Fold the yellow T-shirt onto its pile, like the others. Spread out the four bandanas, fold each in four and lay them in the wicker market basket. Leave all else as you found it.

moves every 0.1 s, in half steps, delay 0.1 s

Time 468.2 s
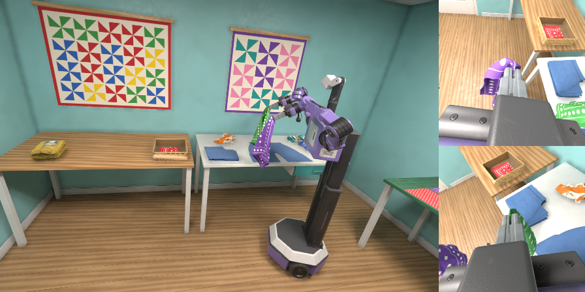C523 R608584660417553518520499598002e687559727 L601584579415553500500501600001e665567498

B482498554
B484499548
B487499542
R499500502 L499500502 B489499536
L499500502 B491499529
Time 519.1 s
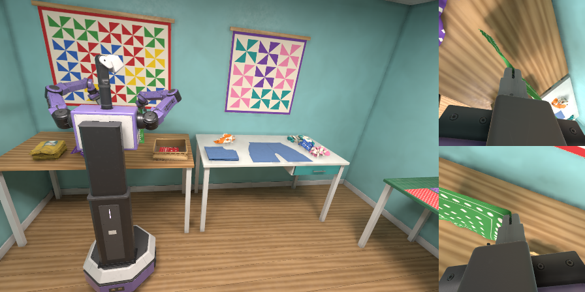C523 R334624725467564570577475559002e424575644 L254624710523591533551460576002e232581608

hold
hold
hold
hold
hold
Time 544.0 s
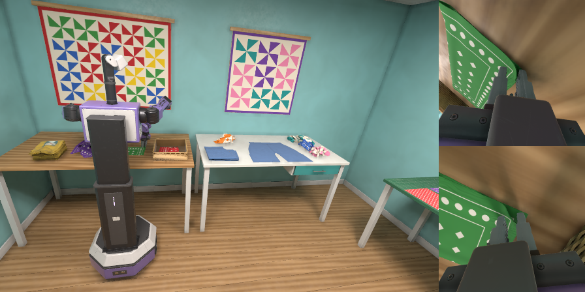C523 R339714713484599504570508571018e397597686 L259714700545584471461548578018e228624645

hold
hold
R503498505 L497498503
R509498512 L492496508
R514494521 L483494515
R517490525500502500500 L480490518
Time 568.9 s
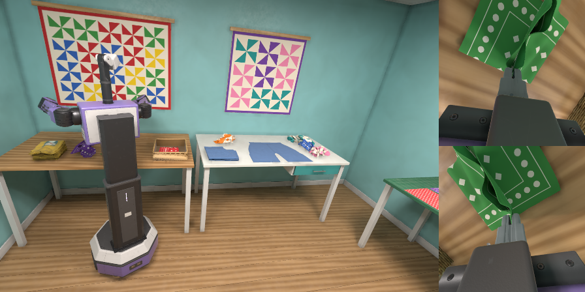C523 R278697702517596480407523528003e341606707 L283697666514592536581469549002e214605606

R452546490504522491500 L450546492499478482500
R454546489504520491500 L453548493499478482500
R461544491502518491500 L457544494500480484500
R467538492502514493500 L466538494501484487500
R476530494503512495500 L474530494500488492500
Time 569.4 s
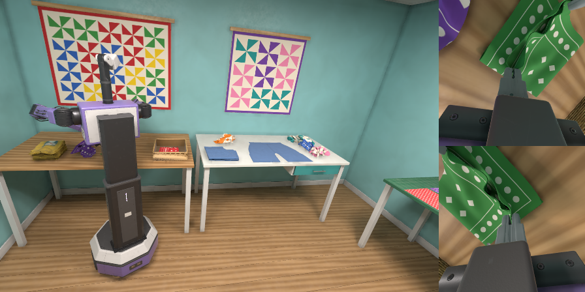C523 R268706700522595479414529542003e329614701 L274707665520590538569460560002e209613597

R483522496501508498500 L483522496500490494500
R491514498501506498500 L491512498
L496506499
hold
hold
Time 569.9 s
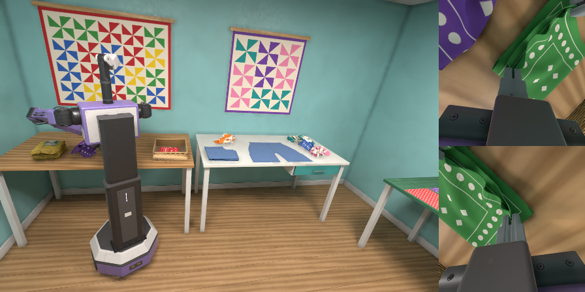C523 R265711699523595478418531547003e324619696 L270711664521589540563456565002e207616593

hold
hold
R498500500 L498500500500500498500
R496504501 L498504499500498498500
R492508502500502498500 L494508500
R490510501 L493510498500496498500
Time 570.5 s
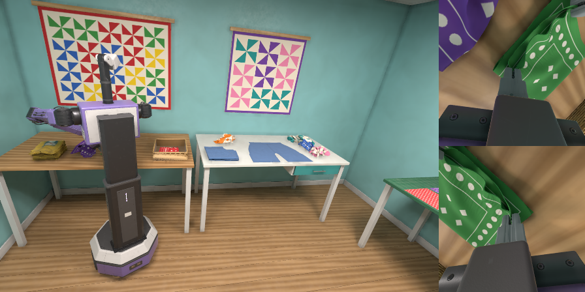C523 R264712700523595478418531548003e324619696 L269712664522589540562456565002e207616593

R488510503501504498500 L491510498499496496500
R490510502 L493510496
R492508502501504498500 L493510496
R494506501 L495508497500498498500
hold
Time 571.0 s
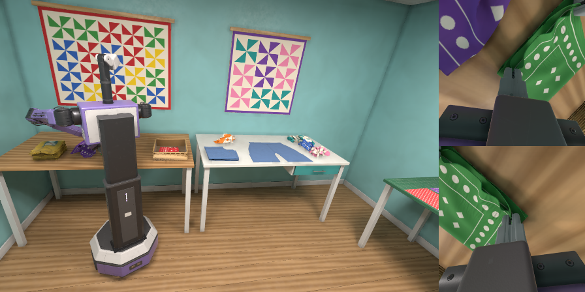C523 R262714700524594478419532550003e321622692 L268714664523589540560455566002e207618592

R498502500
hold
hold
hold
R500498500500500500515 L500498500500500500516
R500496500 L500496500
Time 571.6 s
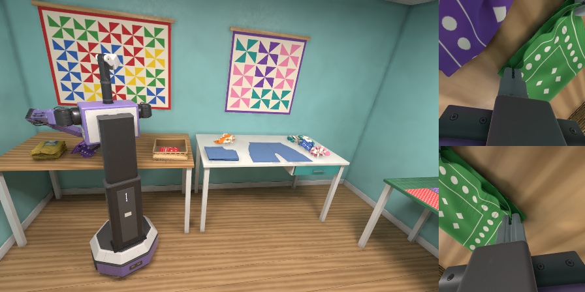C523 R262714700525594478420532550003e320623691 L267714664523589540559455567003e207618592

R500494500 L500494500
R500494500 L500494500
hold
hold
hold
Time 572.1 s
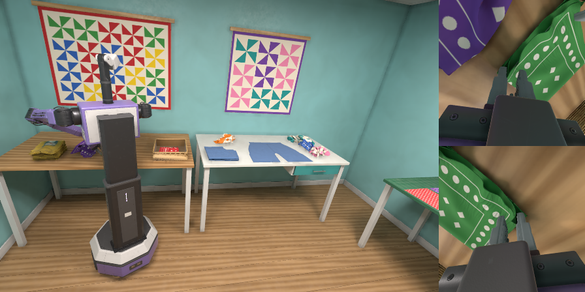C523 R262713700525594478420532550018e320623691 L267713663523589540559455567018e207617592

R495498503 L495498495
R487496507 L491496490
R478492512 L485492481e490494476
R472486513 L482484478498500500500e489490472
R472474511506502507500 L475474475489496505500e493472487
R475464508512502514500 L476464477478492512500
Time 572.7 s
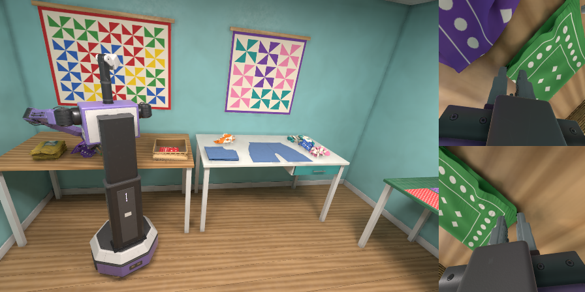C523 R258711702525594478420532550018e315625685 L264712660523589539559456567018e205615587

R483460506515504517500 L481462482472490513500
R489462505512504515500 L489462488472492513500
R495468503509504512500 L494468491480494509500
R496476499506502509500 L494474493485496508500
R498486499 L497486495
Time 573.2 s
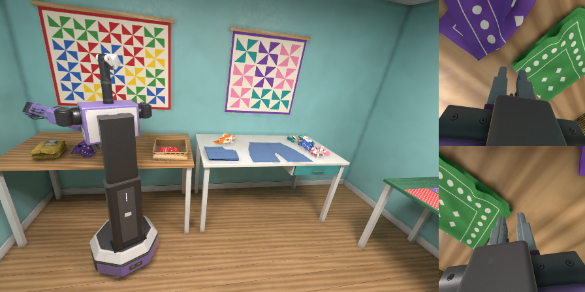C523 R255704703515598486418520554018e321615694 L261704657513596525558472576018e206606592

R498492499
hold
hold
hold
R512498497500500502500 L500500500
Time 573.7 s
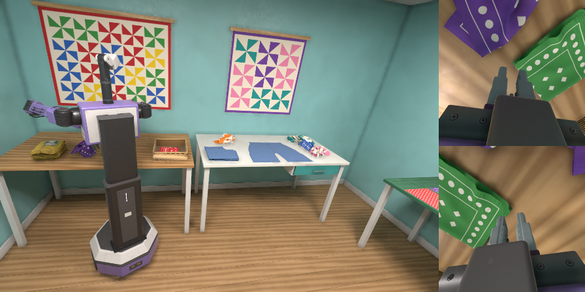C523 R254702703513598487418517555018e323613696 L261702657511597522558476578018e206604593

R525496494503500503503 L500500500498500500503
R543492489503500505500 L500500502
R558488483504500507504 L503500503498498500504
R575488477504500509500 L505500503498498500500
R587488468506500509503 L505500503497498503503
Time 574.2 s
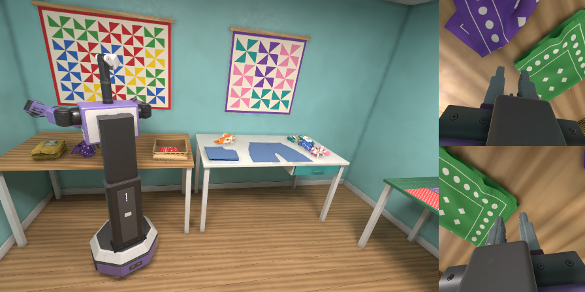C523 R260701702510599489418514555024e330609702 L261703657511597521558476578024e207604593

R591490460507500511500 L507500502
R592494454507500511503 L507500504497498503503
R590498448507500513500 L507502504494498501500
R587500443509500512503 L508502506494498501503
R583504438509500510500 L508504508495498503500
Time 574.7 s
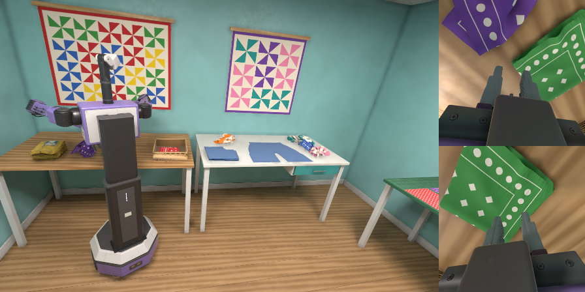C523 R280699693501600495417503556030e350601711 L262703658509598519557479580030e208604597

R580508434508500508500 L510506508495498503504
R575516429506500507500 L513508509493498504500
R569522429506500507504 L513510509492498502500
R557526434506500507500 L513510509494498501500
R547524443506500507500e498510500 L510510508496498501503
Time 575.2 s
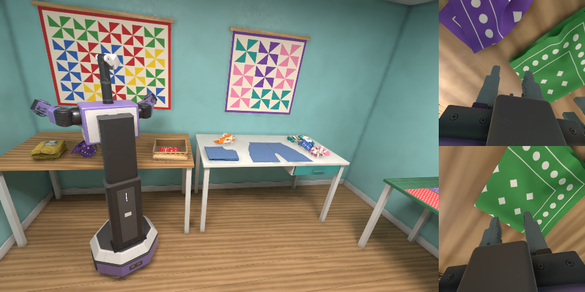C523 R298702677493600502417493556037e361600713 L265704660507599513556485582037e212605603

R534520454 L508506506496500501500
R524514465503500503500 L505506505
R514510480 L503502503498500500500
hold
L500500500
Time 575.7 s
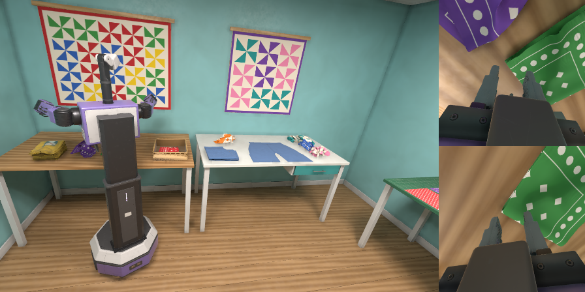C523 R305706669489599505418488556037e360602713 L266706661506599511556488582040e213605605

hold
hold
hold
R500502500 L500504500
R500508498e504518501 L500510502
R500516498502500500500e500528500 L500516502
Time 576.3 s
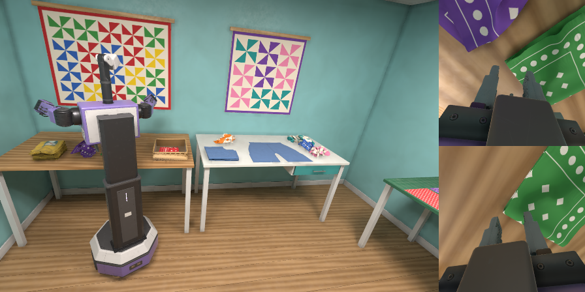C523 R305706669489599505418489556037e360602713 L266706661506599511556488582040e213605605

R500522498e498532500 L501522504
R498528499501500498500e491530498 L501530506e503514505
R500532498501502498500e493536498 L503536505498500499500e509528510
R498532499e498536499 L503534503
R500530498502500500500e501538498 L503530503
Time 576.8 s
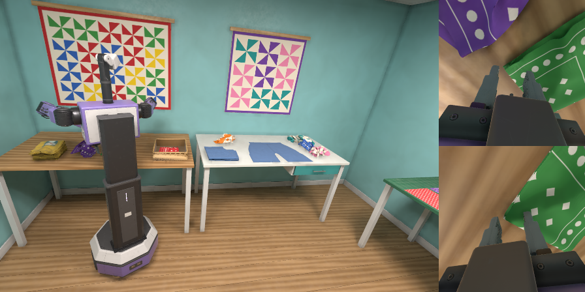C523 R304713668491599506418489556037e359610713 L266713662506599510556488582040e215611607

R498522500 L500520502
R500516500 L500516502
R499510502
L500504500
hold
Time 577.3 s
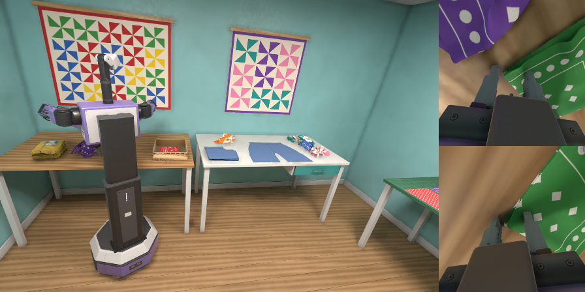C523 R304716669491599507418489556037e359614712 L267716663507599510556488582040e216613608

hold
L500500500
R500502498 L500502500
R500504500 L500504500
R500506500 L500506500
R500506500 L500508502
R500508500 L500508502
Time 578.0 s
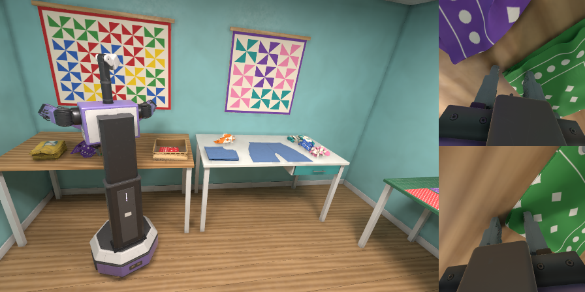C523 R304717669491599507418489556037e359614712 L267717663507599510556488582040e216613608

R500508500
hold
R500508500500500500497 L500506502502500500495
R498506500 L502506501
R495506503500502502495 L503506505503500497496
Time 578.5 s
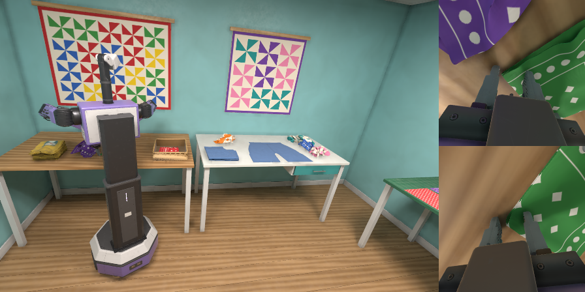C523 R304717669491599506417489555034e359614712 L266717662506599509556489582036e216613609

R495504503501502504500 L506504507
R495504505501502504496 L506504509500500500493
R493504506 L507504511497500503500
R495504505502500501493 L504502507491500506497
R493506506 L501502506487498507500
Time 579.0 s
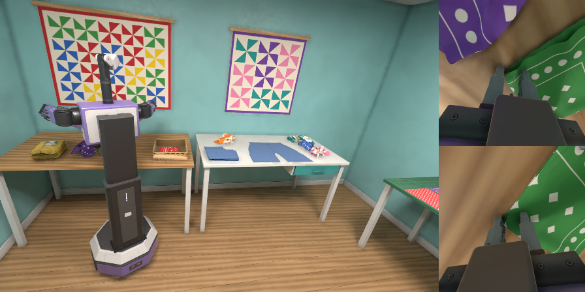C523 R303717669490599507418488556026e359614712 L267717663506599509556489582025e217613610

R495504505500500500497 L501504506486498510495
R493504506 L501504506486500510500
R493504506500500500497 L501506506487500507496
R493506506500500498500 L503506505
R495506505500500498497 L501506506496500501496
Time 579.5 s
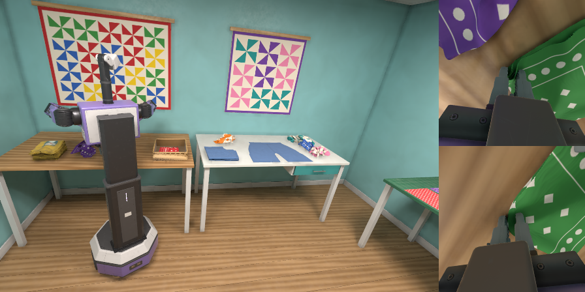C523 R302717670489599507418487556014e358614712 L268717665499600500556500583014e222613615

R495504505 L503508505
R495504503498500499494 L501506504498500500495
R493506506498502499494 L503506505498500500495
R495506505 L504506507
R495506505
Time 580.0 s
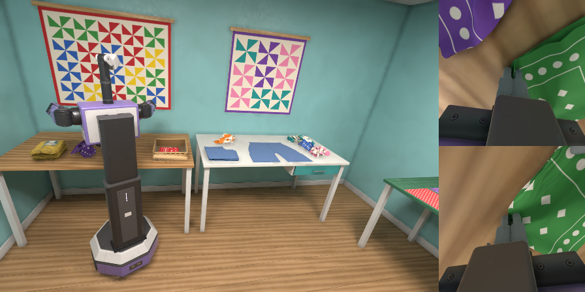C523 R301717670490599507418488556005e358614712 L269717666499600499556502583004e223613617

R497504505500500498500
R499506504500500498490
R499506504
hold
hold
R499498504498502500500 L499498504501498496500
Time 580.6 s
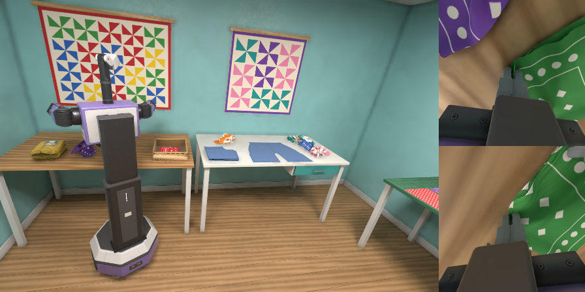C523 R301717671491599506418489556004e358614712 L269717666498600499556502583004e224613617

R498488509497504503500 L498488507504494491500
R497472513495508505500 L497474511507490486500
R498458515494510508500 L495460514508484482500
R497442521489516507500 L497444519504480483500
R495434528487518507500 L496434524498476484500
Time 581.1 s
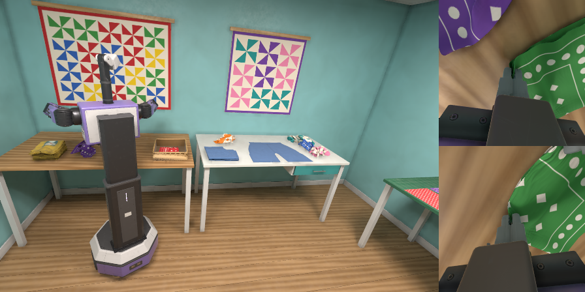C523 R300712673488599504421488560004e362612713 L269712668507600502550494586004e220612614

R492428535487522505500 L493428531495474487500
R493428539487522505500 L492428533493472487500
R491426539487522505500 L492426533493472487500
R491426539487520505500 L493426531493472487500
R492424533487522507500 L493424529493472487500
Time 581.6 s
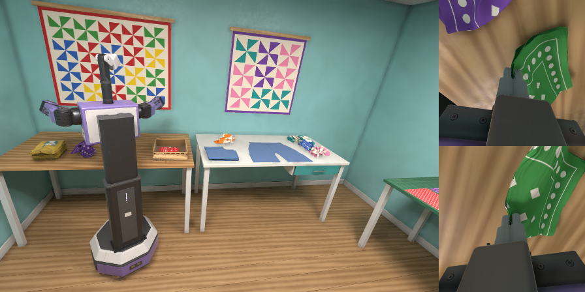C523 R299696681483598496432491573004e376605713 L267696675517599501531494595004e217607610

R495422528487522505500 L496422524493472487500
R499420519487522505500 L498418517493472489500
R502418510489518505500 L502416508496472491500
R506418500491516504500 L507418494496474493500
R511420493492514502500 L514420484496476493500
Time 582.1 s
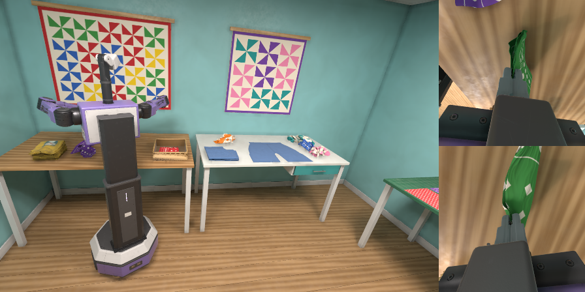C523 R298676686476597490446495584004e389599711 L267677679526597501507497600004e215600607

R516422490494514501500 L520422474497480495500
R519426487494512501500 L523426467497480495500
R522430482494512501500 L526428463497482495500
R522434480494512501500 L529434460497482495500
R521442478494510501500 L527442460497486497500
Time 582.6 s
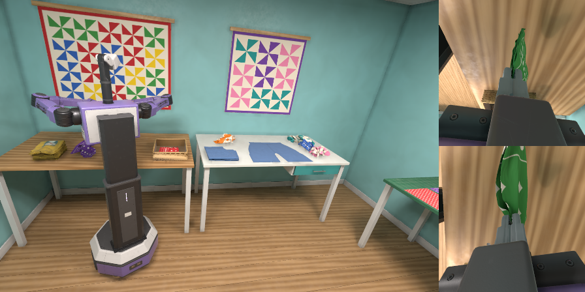C523 R302660683473596488454498589003e398596707 L272660672530595503492499600004e211593600

R517452479496508501500 L524454463497488497500
R514466482 L519464470500490498500
R509476487498504500500 L514476480500492498500
R505488495 L507486488
R503494497
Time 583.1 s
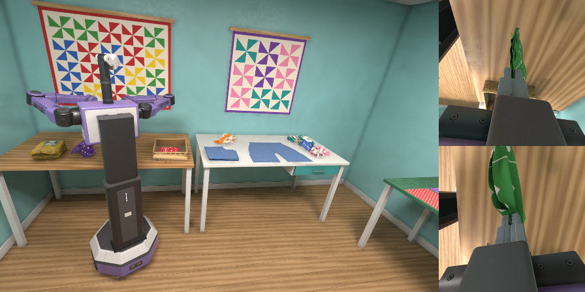C523 R305652679472595488458499591003e402595705 L276653666531595505485499599004e210589596

hold
hold
hold
hold
hold
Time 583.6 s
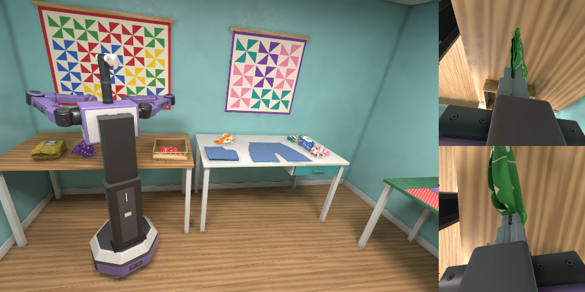C523 R305652679472595487458500591004e402595705 L276652666531595505485500599004e210589596

hold
B500500495
B500500487
B500500476
L502500501 B500500466
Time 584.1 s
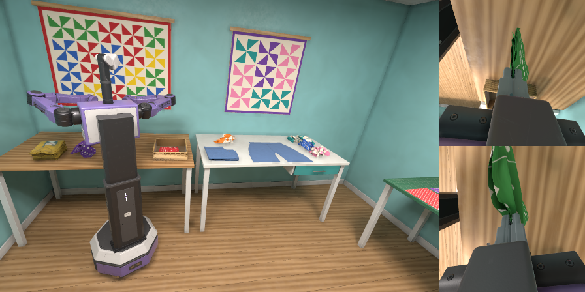C523 R307652679472595488460500592004e404595704 L278652667531595504487500599004e210589598

B500500457
B500500449
R502500501 B500500441
B500500434
R502500500500502500500 B500500428
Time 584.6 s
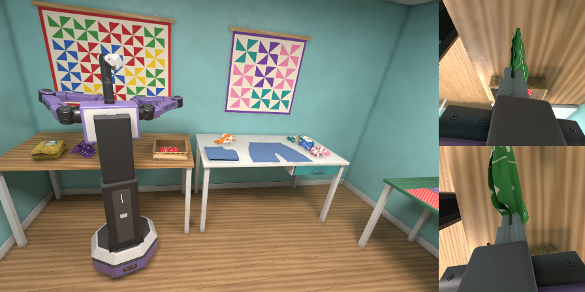C523 R326652683470595494479500598004e426595686 L295652676531595498507500600004e214589623

L502498500 B500500423
B500500419
R502500500 B500500416
L500500500 B500500415
B500500414
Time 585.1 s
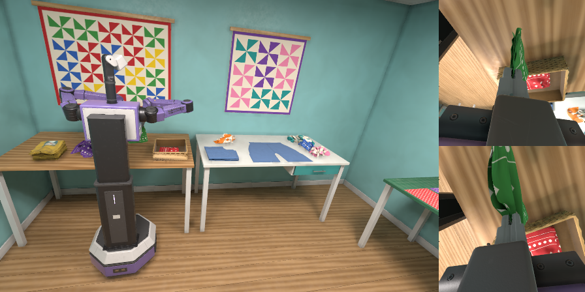C523 R351652681469595502505500600004e446595662 L319652683530595490532500595004e225589649

B500500415
B500500416
B500500420
B500500424
B500500430
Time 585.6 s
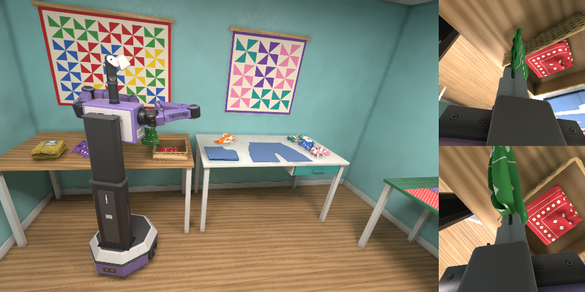C523 R377652672471595511534500594004e463595625 L347652683525595482559500581004e248589678

B500500436
B500500443
B500500451
B500500460
B500500470
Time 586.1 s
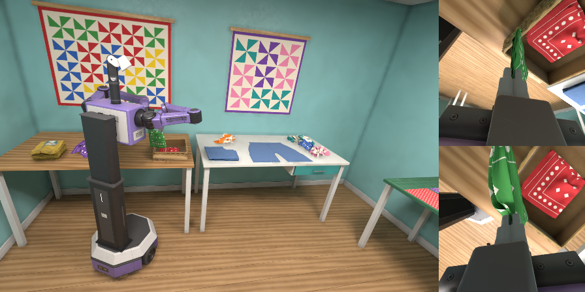C523 R393652661474595517553500585004e468595595 L367652678521595477574500567004e270589695

L496500501 B500500480
R496500501 B500500489
hold
hold
hold
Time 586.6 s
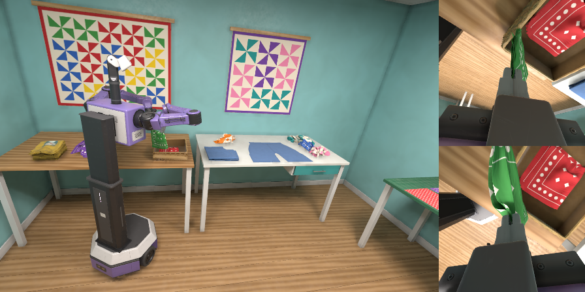C523 R397652657475595518558500582004e468595586 L371652676520595476578500563004e277589698

hold
hold
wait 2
R506500500500496500500 L505500495500496500500
R514502498500492500500 L511502487500490500500
R526502497500486500500 L521502478500482500500
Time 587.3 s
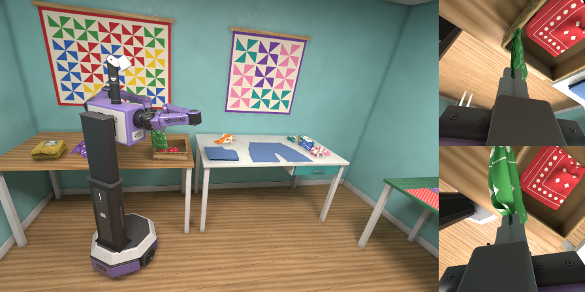C523 R397652657475595518557500582004e468595586 L371652676520595476577500564004e277589698

R534504496500482500500 L529504470500476500500
R545504497500478500500 L540504461500470500500
R553506497500472500500 L546506453500464500500
R557506498500470500500 L549506450500460500500
R561506497500468498500 L549508448500458500500
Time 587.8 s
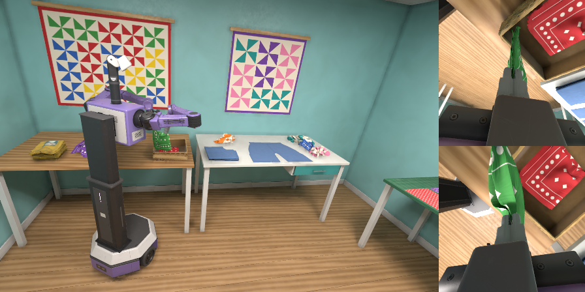C523 R406653657472595513542500591004e468597580 L379653668525595481562500579004e284589698

R559506495500468498500 L549506450500458500500
R559506495500468498500 L549506448500458500500
R559506495500468500500 L549504450500458500500
R559506497500468500500 L547506451500458500500
R553506497500470500500 L543506456500462500500
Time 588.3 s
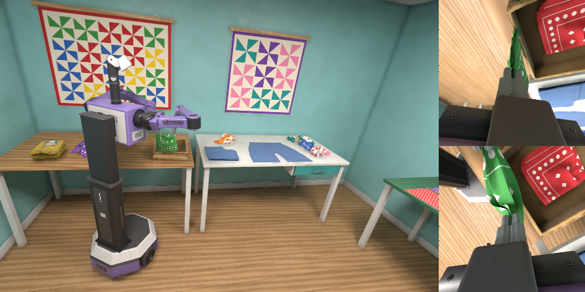C523 R419655656470595506519500598004e468599575 L390655657529595490534500594004e297588696

R545506497500474498500 L536504462500468498500
R534504497500482498500 L528504472500476498500
R524502498500486500500 L520502481500482498500
R512500499500492500500 L510502489
L502500493500496500500
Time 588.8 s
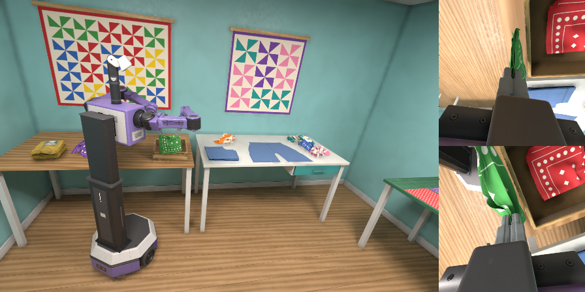C523 R428656655469595501503500600004e468600574 L397656650531595496513500599004e308587693

hold
R500500500
hold
R500502500
R500508502500498500500 L499508502500498500500
R499516504 L497516503500496500500
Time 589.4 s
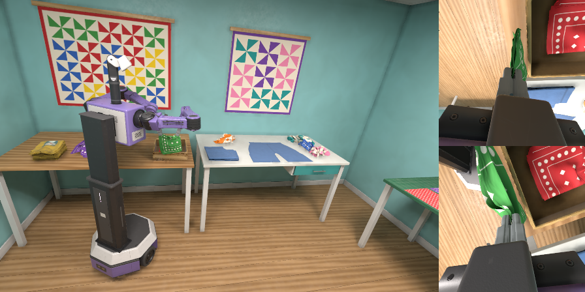C523 R428656655469595501502500600004e468600574 L397656649531595496513500599004e309587692

R500528506500496500500 L495528505500492500500
R498536509500496500500 L494536508500488500500
R498546515500494500500 L491546515500486500500
R497554521501492498500 L491554521500482500500
R497558528501492498500 L490558527500480500500
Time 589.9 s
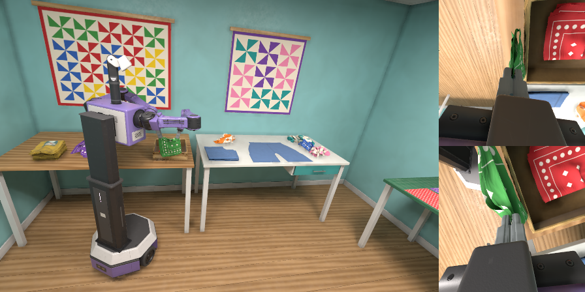C523 R428663657469595499499500600004e468600577 L396663651531595498505500600004e309589693

R494558533501492498500 L489558532500480502500
R494552541 L488552540500480502500
R491546546501500498500 L487546547499482504500
R490540552501504496500 L487540553499482504500
R490536556500506494500 L487538555499482504500
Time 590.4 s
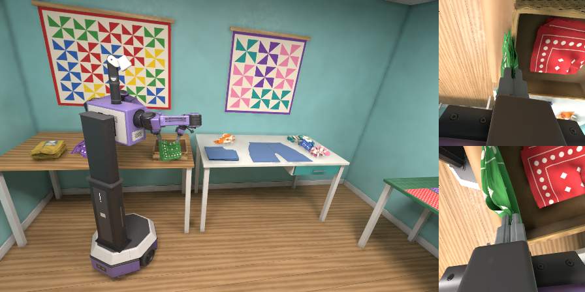C523 R426676666470595498495500600004e468600591 L394676660529596503489500599004e307595695

R490536558500506494500 L488536557499482504500
R490536556503506495500 L488536557499484504500
R491538556503506495500 L487538555500486506500
R491538554503508495500 L487538553501486504500
R491538554501508496500 L487540553501486504500
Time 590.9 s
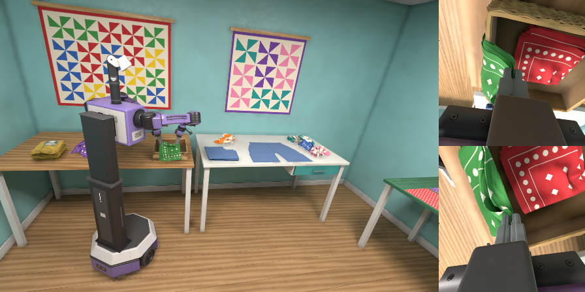C523 R424684677473596499499500600004e466601602 L392683671526596505479500598004e305599696

R491538554501510496500 L487540555499486504500
R491538556501510496500 L487540555499486504500
R491538556502510493500 L487540555497484505500
R491538556502510493500 L487540555497484505500
R491538554504510493500 L487540555495484505500
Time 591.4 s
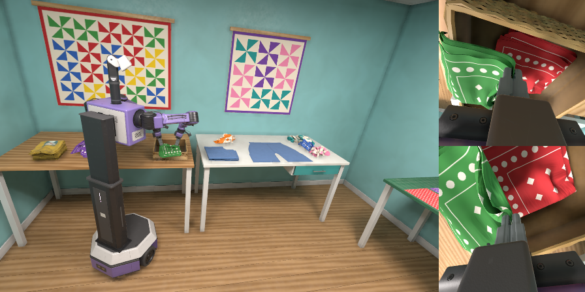C523 R421693689475597501506500600004e461604615 L390692683523597507468500595004e303604697

R491538556504512493500 L487540555495484505500
R491536554506512492500 L487538553495484505500
R493530547504510493500 L489530546495486505500
R497522536504508493500 L490522535495488503500
R499512521 L495512520
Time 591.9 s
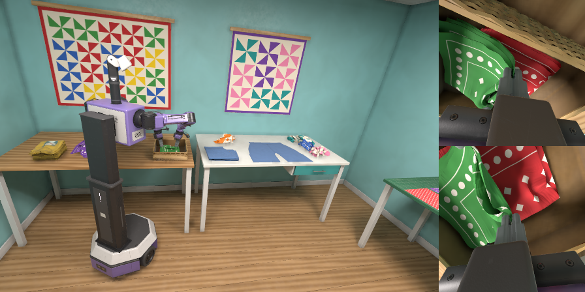C523 R419701700480598505514498599004e455609625 L387700694519598506458503591004e302609697

L496506509
hold
hold
hold
hold
R502502508500504498500 L498502507499498502500
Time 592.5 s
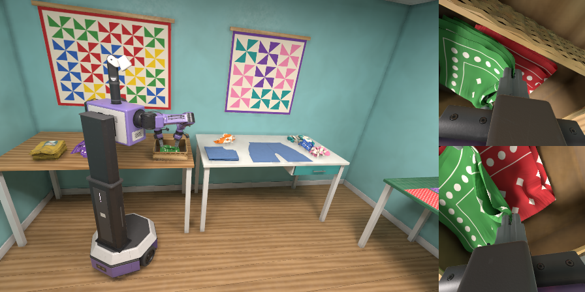C523 R419702702481598506515497599004e453610628 L387702696519598506455504589004e301611697

R502506514501506496500 L497506513499496502500
R498512525500508494500 L496512524497492505500
R498514533500510494500 L493516531497490505500
R495516538500510494500 L493518537496488507500
R496516540502512491500 L493518539495488505500
